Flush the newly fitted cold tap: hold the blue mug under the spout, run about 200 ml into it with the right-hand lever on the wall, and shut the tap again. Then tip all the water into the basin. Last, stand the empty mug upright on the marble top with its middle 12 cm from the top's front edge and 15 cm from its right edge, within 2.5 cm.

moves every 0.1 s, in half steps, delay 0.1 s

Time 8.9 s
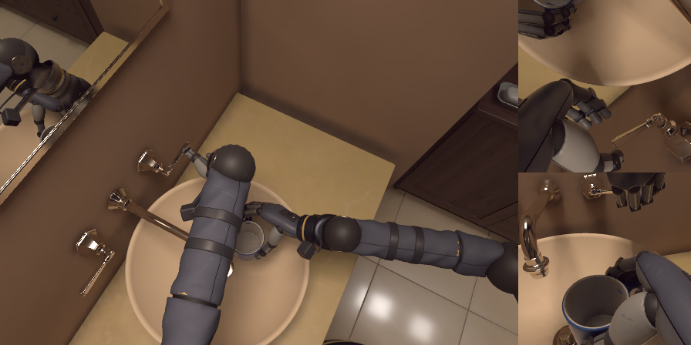C567 R499706298437572471444484582072t514499625i520586625m503585625r487602622l471604602e622665275 L470677334435541564458410516041t515482624i521425625m504425625r488424622l472422609e482631233

R453514478500494500500 L469520525
R451508483500492500500 L470518530498502502500
R451506483500490500500 L476516528
R453502484502490500500 L483514521
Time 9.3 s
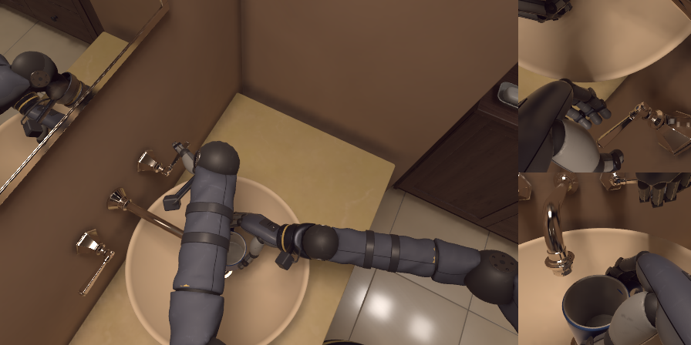C567 R489710293439572467440485579072t514499625i520586625m503585625r487602622l471604602e611665271 L464682339438541567463409520041t515482624i521425625m504425625r488424622l472422609e486633236

R458500486502492500500 L489506510
R466500491500494500500
R481500495
L502498500
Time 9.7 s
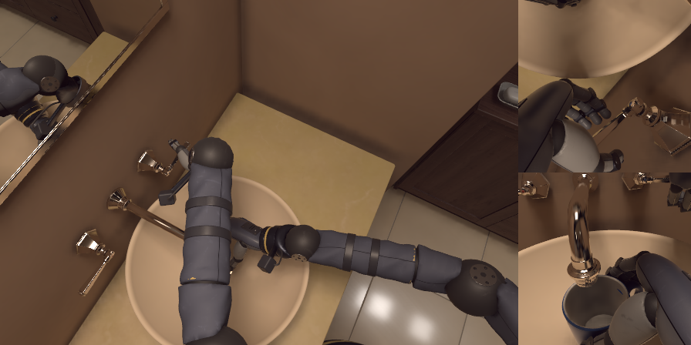C567 R480710290441572464436485575072t514499625i520586625m503585625r487602622l471604602e600661266 L462683341438541567462410520041t515482624i521425625m504425625r488424622l472422609e491635239

Rt502538497m501488498r499497500
hold
hold
hold
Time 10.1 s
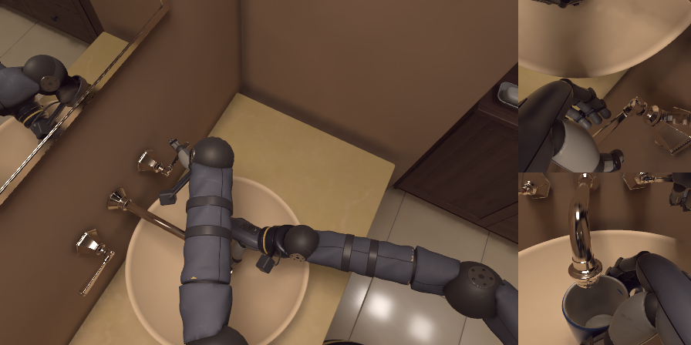C567 R480710290441572464436485575072t514499625i520586625m504585625r487601622l471604602e599661265 L462683342438540567463409520041t515482624i521425625m504425625r488424622l472422609e491635239

R500496498t501538497r500496501
L502496500
hold
hold
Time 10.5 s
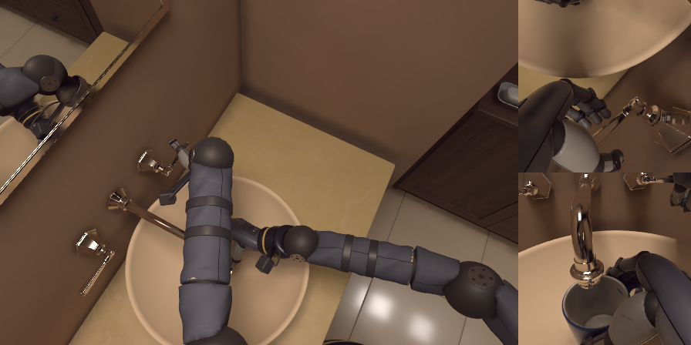C567 R480710290441572464436484575071t514499625i520586625m504585625r487601622l471604602e599661266 L462683341438540567462409520041t515482624i521425625m504425625r488424622l472422609e491635239

hold
Lt500496500i500504500m500505500r500505500l500505500
hold
Lt500496500i500504500m500505500r500505500
Lt500497500i500504500m500505500r500505500l500505500
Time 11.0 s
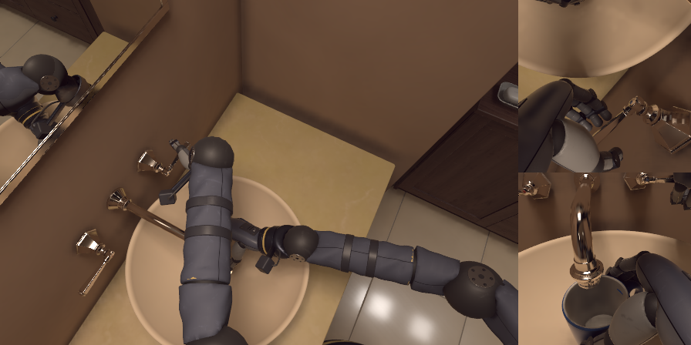C567 R480710290441572464436484575071t514499625i520586625m504585625r487601622l471604602e599661266 L462683342438540567462409520034t515478624i521429625m504429625r488429622l472426609e491635239

Lt500497500i500504500m500505500r500505500l500505500
Lt500497500i500504500m500505500r500505500l500505500
Lt500497500i500504500m500505500r500505500l500505500
Lt500496500i500504500m500505500r500505500l500505500
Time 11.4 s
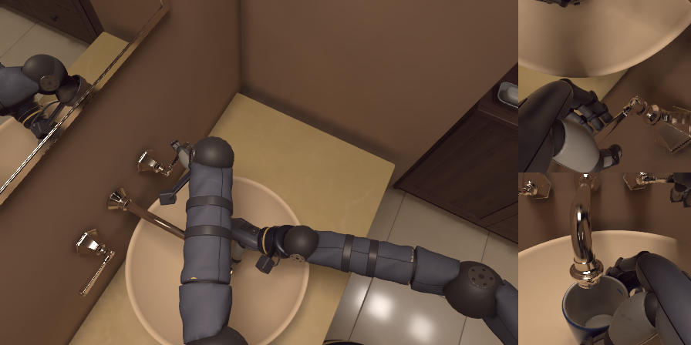C567 R480710290441572464436484575071t514499625i520586625m504585625r487601622l471604602e599661266 L462683342438540567462409520026t515475624i521433625m504435625r488435622l472432609e491635239

Li500504500m500505500r500505500l500505500
Lt499496500i500504500m500506500r500505500l500505500
Lt499496500i500504500m500500499r500500499l500505500
Lt500496500i500504500m500499499r500499499l500506500
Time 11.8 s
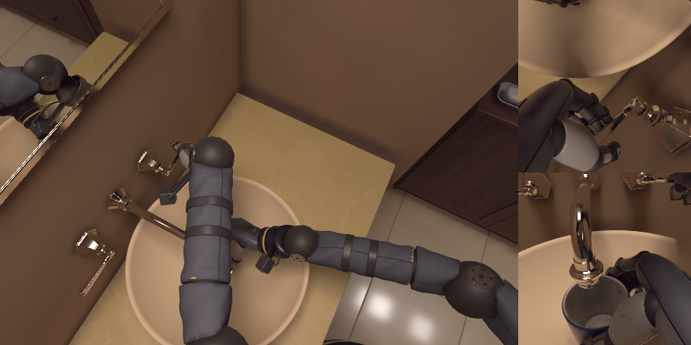C567 R480710290441572464436484575071t514499625i520586625m504585625r487601622l471604602e599661266 L462683342438541567462409520016t515471624i521438625m504440626r487439622l472438609e491635239

Lt500496500i500504500l500506500
Lt500496500i500505500l500506500
Lt500496500i500505500
Lt500496500i500505500
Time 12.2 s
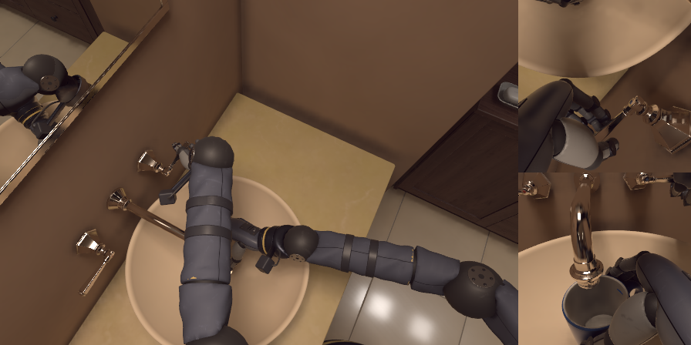C567 R480710290441572464436484575071t514499625i520586625m504585625r487601622l471604602e599661266 L462683342438540567463409520010t515466624i521443626m504438625r487438621l472446609e491635239

Lt500496500i500500499
Lt500496500i500500499
Lt500499500i500501499r500499500l501499500
Lt501491497i500508498m500503499r500501500
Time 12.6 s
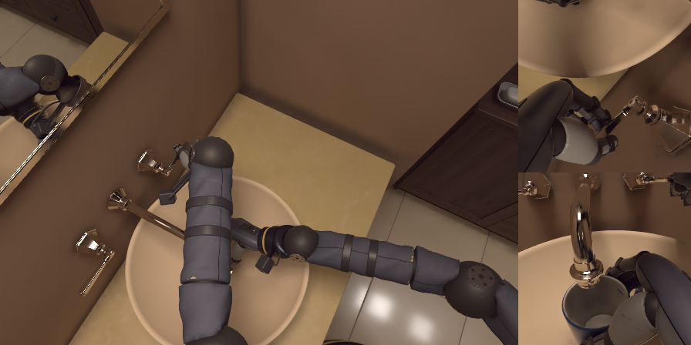C567 R480710290441572464436484575071t514499625i520586625m504585625r487601622l471604602e599661266 L462683342438540567463409520006t515462624i521444625m504438625r487438621l472447609e491635239

Lt502483493i499513496m500505498
Lt503477489i499515494m500507497r500503499l500499500
L502494498510500497500t502477489i498515494r500503499
L503488495523500489500t503476488i498515493m500506497r501504499
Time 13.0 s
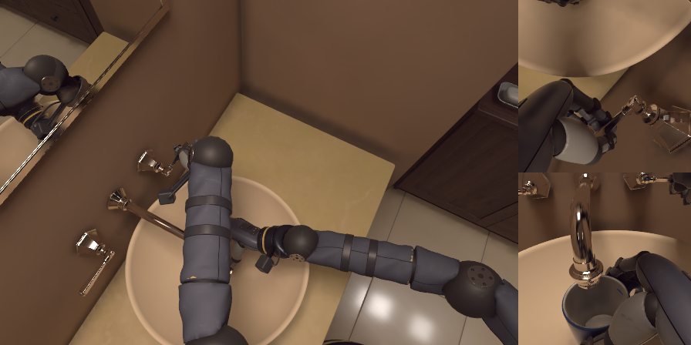C567 R480710290441572464436485575071t514499625i520586625m504585625r487601622l471604602e599661266 L461683342438540567462409519000t516459623i522447625m504440624r487438621l473446609e491635239

L503480494532502483500t503474487i498517493m500507497r501505499
L505478491536502481500t504473486i500518492r501505498
Rt500537497i501480498m501489498 L505478491536500481500m501507497r501506498
L503478490536500481500e452512448
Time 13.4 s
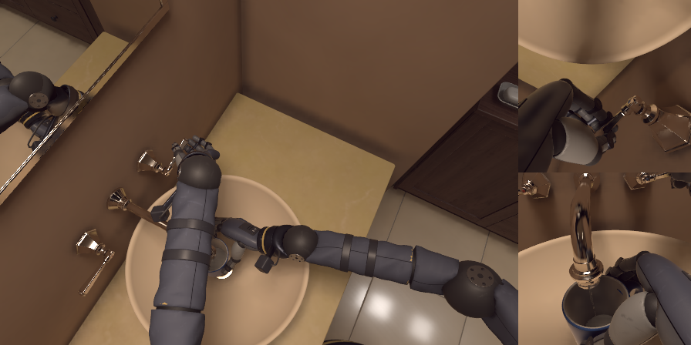C567 R480711290441572464436485575072t514499625i520586625m504585625r487601622l471604602e599661266 L461679342442531575452412499000t515458623i522448625m504441624r487438621l473445609e480636230

L502478488536502481500e457514450
L502480488536502481500e462518449
L502484486536500481500e467522452
L502482484536500481500e469520452
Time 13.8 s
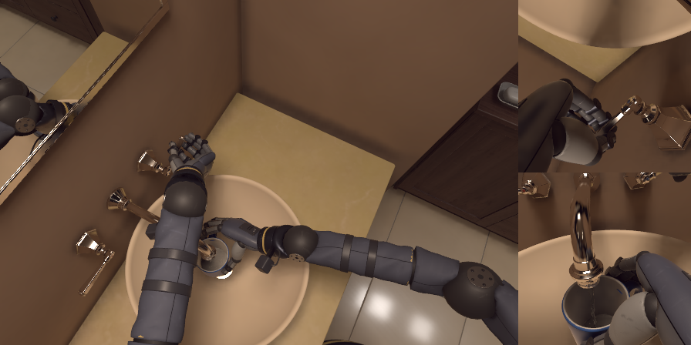C567 R480710290441572464436485575072t514499625i521586625m504584625r487601622l472604602e598661265 L460675341445518582441423477000t515458623i522448625m505442624r488438621l473445609e471640220

L502486486528500486500
hold
L507496493504500497500
hold
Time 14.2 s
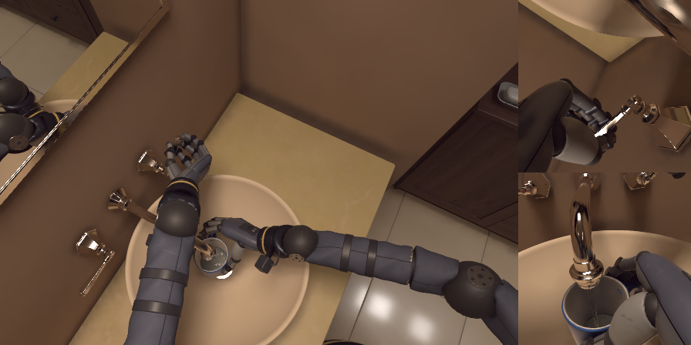C567 R480710290441572464436485575072t514499625i521586625m504584625r487601622l472604602e599661265 L460673339446509584435432466000t515458623i522448625m505442624r488438621l473445609e467643213

hold
hold
hold
hold
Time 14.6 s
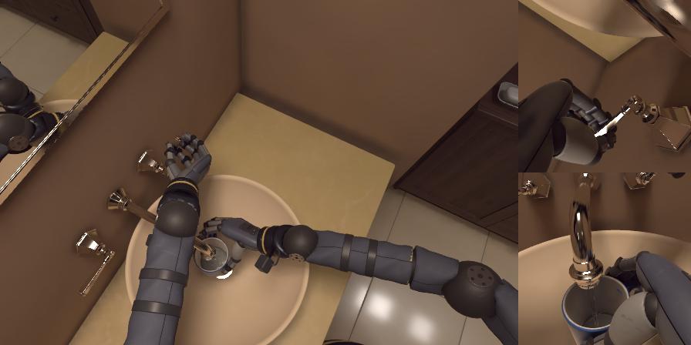C567 R480710290441572464436485575072t514499625i521586625m504584625r487601622l472604602e598661265 L460673339446509584435433466000t515458623i522448625m505442624r488438621l473445609e467643213

hold
hold
Rt502538497
hold
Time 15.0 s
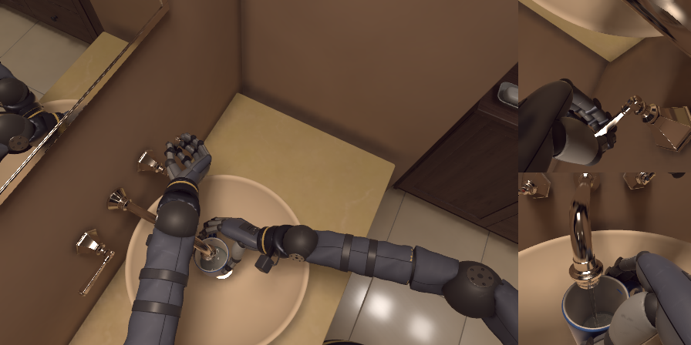C567 R480711290441572464436485575072t514499625i521586625m504584625r487601622l472604602e599661265 L460673339446509584435433466000t515458623i522448625m505442624r488438621l473445609e467643213

hold
hold
hold
hold
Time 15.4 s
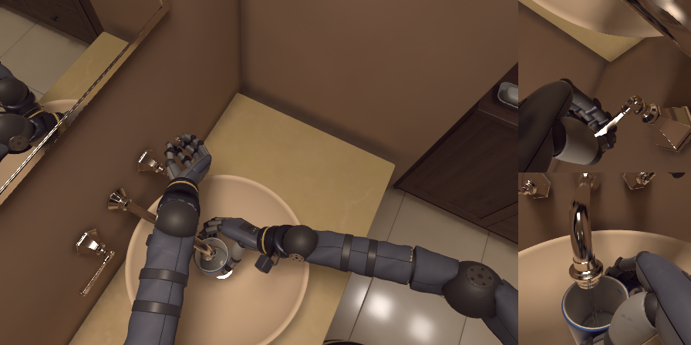C567 R480711290441572464436485575072t514499625i521586625m504585625r487601622l472604602e599661265 L460673339446509584435433466000t515458623i522448625m505442624r488438621l473445609e467643213

hold
hold
hold
hold
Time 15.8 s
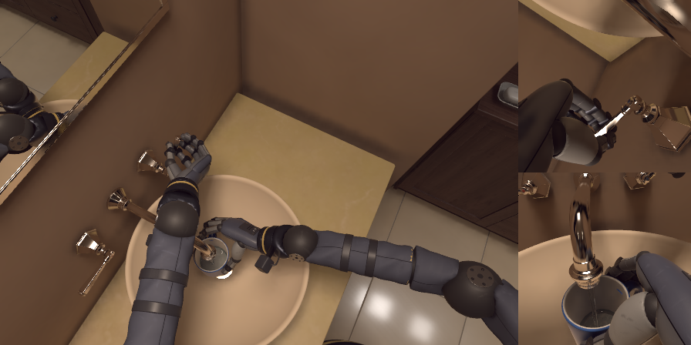C567 R480711290441572464436485575072t514499625i521586625m504585625r487601622l472604602e599661265 L460673339446509584435433466000t515458623i522448625m505442624r488438621l473445609e467643213

hold
hold
Lt504474487i498517492r501506497
hold
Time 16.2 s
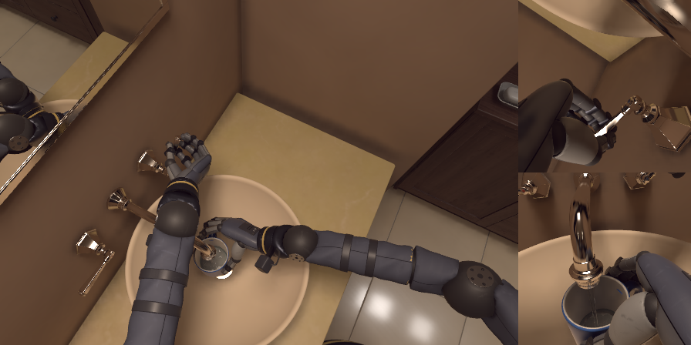C567 R480711290441572464436485575072t514499625i521586625m504585625r487601622l472604602e598661265 L460673339446509584435433466000t515458623i522448625m505442624r488438621l473445609e467643213

hold
hold
hold
hold
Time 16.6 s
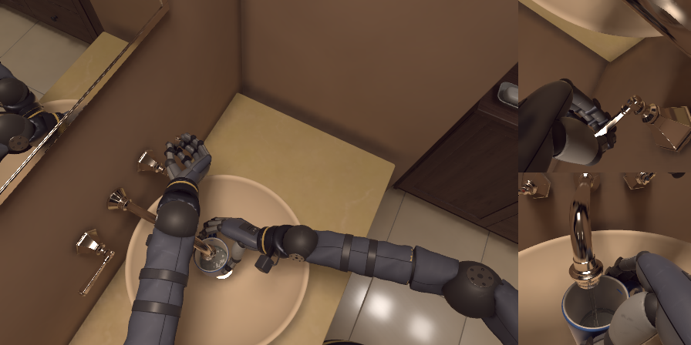C567 R480711290441572464436485575072t514499625i521586625m504585625r487601622l472604602e598661265 L459673339446509584435432466000t515458623i521448625m505442624r488439620l473445609e467643213

hold
hold
hold
hold
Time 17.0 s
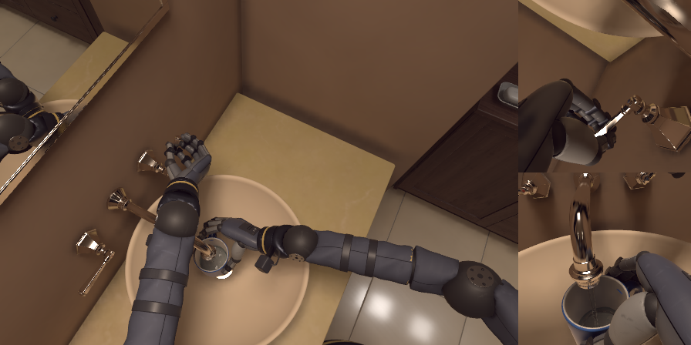C567 R480711290441572464436485575072t514499625i521586625m504585625r487601622l472604602e598661265 L459673339446509584435432466000t515458623i521448625m505442624r488439620l473445609e467643213

hold
hold
hold
hold
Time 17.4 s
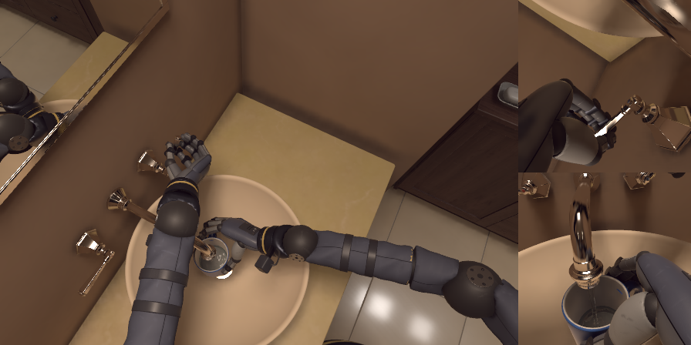C567 R480711290441572464436485575072t514499625i521586625m504585625r487601622l472604602e598661265 L459673339446509584435432466000t515458623i521448625m505442624r488439620l473445609e467643213

hold
hold
hold
hold
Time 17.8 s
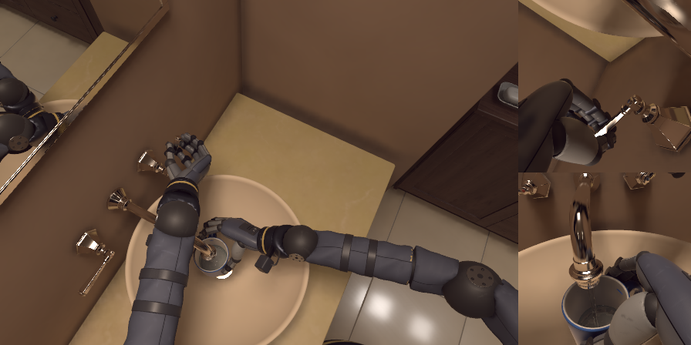C567 R480711290441572464436485575072t514499625i521586625m504585625r487601622l472604602e598661265 L459673339446509584435432466000t515458623i521448625m505442624r488439620l473445609e467643213

hold
Rt503537497i499480498l501499500
hold
hold
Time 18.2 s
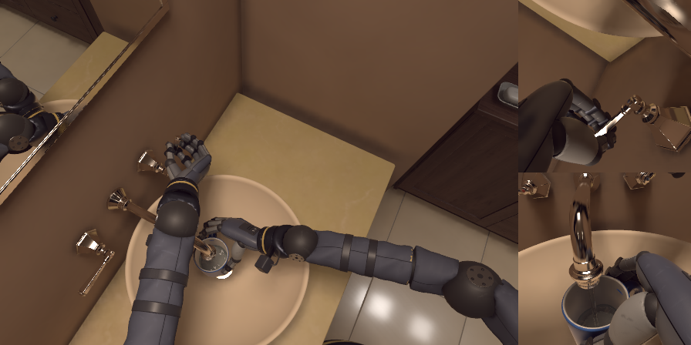C567 R480711290441572464436485575072t515499624i521586625m504584625r487600622l472604602e598661265 L459673339446509584435432466000t515458623i521448625m505442624r488439620l473445609e467643213

hold
Rt501537497l501482507
hold
hold
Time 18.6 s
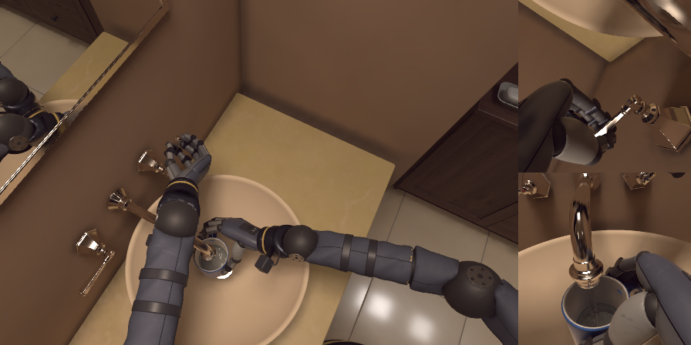C567 R480711290441572464436485575072t517498624i521585625m504583625r487599622l471600604e598661265 L459673339446509584435432466000t515458623i521448625m505442624r488439620l473445609e467643213

Rt498538498i500482499m500492499r501497500l503489504
hold
Rt496539498r501498500l505490503
Rt495540497r500497500l505491503
